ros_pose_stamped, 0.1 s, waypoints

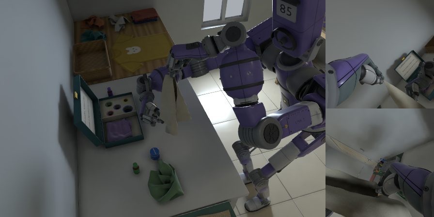R 616 1 240, -57 82 -1, 81 56 -17, 0, tips 14 41 125, 17 52 126, 7 43 71, -10 40 63. L 573 14 473, 43 -6 -90, -85 31 -42, 0, tips 11 -44 125, 20 -50 125, 6 -45 63, -10 -43 56. Base. Camera 750 625 971, -15 -68 -72, -96 27 -5
right_pose: {position: {x: 0.6163, y: 0.0009, z: 0.2402}, orientation: {x: -0.383, y: -0.597, z: -0.272, w: 0.650}}
right_gripper: {position: 0.0000}
right_thumb: {thumb_x: 0.0141, thumb_y: 0.0408, thumb_z: 0.1248}
right_index: {index_x: 0.0165, index_y: 0.0517, index_z: 0.1257}
right_middle: {middle_x: 0.0065, middle_y: 0.0435, middle_z: 0.0706}
right_ring: {ring_x: -0.0099, ring_y: 0.0401, ring_z: 0.0627}
left_pose: {position: {x: 0.5731, y: 0.0144, z: 0.4730}, orientation: {x: -0.569, y: 0.792, z: -0.153, w: 0.159}}
left_gripper: {position: 0.0000}
left_thumb: {thumb_x: 0.0113, thumb_y: -0.0442, thumb_z: 0.1247}
left_index: {index_x: 0.0199, index_y: -0.0501, index_z: 0.1255}
left_middle: {middle_x: 0.0061, middle_y: -0.0448, middle_z: 0.0628}
left_ring: {ring_x: -0.0099, ring_y: -0.0428, ring_z: 0.0556}
base: {forward: 0.0000, left: 0.0000, turn_left: 0.000}

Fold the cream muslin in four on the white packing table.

right_pose: {position: {x: 0.6161, y: 0.0015, z: 0.2405}, orientation: {x: -0.386, y: -0.596, z: -0.278, w: 0.647}}
right_thumb: {thumb_x: 0.0169, thumb_y: 0.0583, thumb_z: 0.1181}
right_index: {index_x: 0.0196, index_y: 0.0349, index_z: 0.1187}
right_middle: {middle_x: 0.0065, middle_y: 0.0435, middle_z: 0.0683}
right_ring: {ring_x: -0.0099, ring_y: 0.0402, ring_z: 0.0606}
left_pose: {position: {x: 0.5735, y: 0.0148, z: 0.4731}, orientation: {x: -0.571, y: 0.790, z: -0.156, w: 0.160}}
left_thumb: {thumb_x: 0.0167, thumb_y: -0.0581, thumb_z: 0.1199}
left_index: {index_x: 0.0191, index_y: -0.0362, index_z: 0.1198}
left_middle: {middle_x: 0.0061, middle_y: -0.0444, middle_z: 0.0629}
left_ring: {ring_x: -0.0099, ring_y: -0.0428, ring_z: 0.0555}
base: {forward: 0.0006, left: 0.0001, turn_left: 0.001}
